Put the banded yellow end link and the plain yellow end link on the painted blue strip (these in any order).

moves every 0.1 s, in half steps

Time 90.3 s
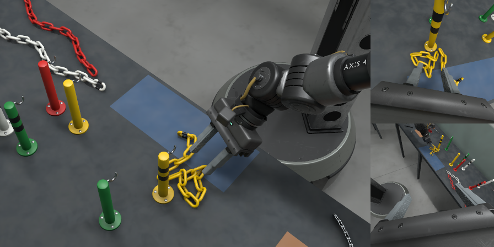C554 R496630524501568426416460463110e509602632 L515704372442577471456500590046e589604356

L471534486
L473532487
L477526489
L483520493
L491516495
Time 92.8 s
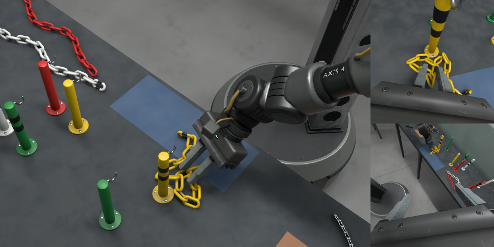C554 R497630525500567426416460463110e509602632 L509710367443576469454503589022e582608358

hold
L497518505505502499497
hold
L497518505505502499497
hold
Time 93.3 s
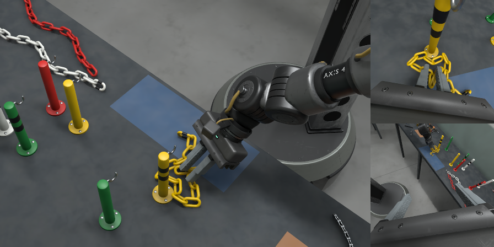C554 R497630525500567426416460463110e509602632 L509710367442576469455502589018e582609358

L497518505505502499497
hold
L496518507505502499497
hold
L496518507505502499497
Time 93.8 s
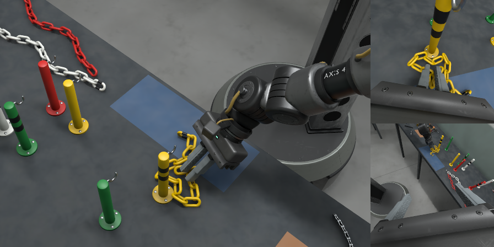C554 R497630525500567426416460463110e509602632 L509709367442575469455502589014e582609358

hold
L498518508505502499497
hold
L498518508505504499497
hold
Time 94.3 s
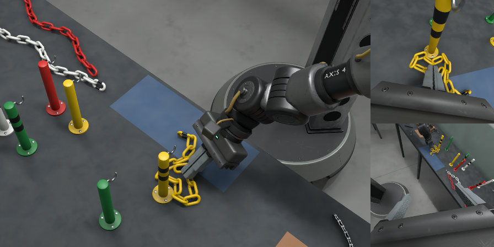C554 R497630525500567426416460463110e509602632 L509709367442575469455502589002e582609358

L499518506504502498497
hold
hold
hold
hold
L501498505
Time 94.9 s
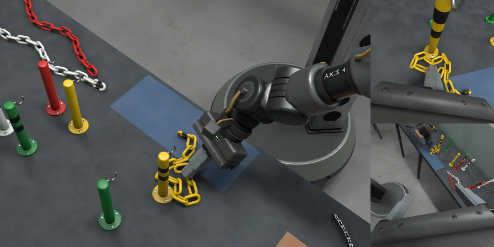C554 R497630525500567426416460463110e509602632 L509709367442575469455502589000e582609358

L507478509504502498530
L519468523504502498500
L532470537
L539482544
L533494538
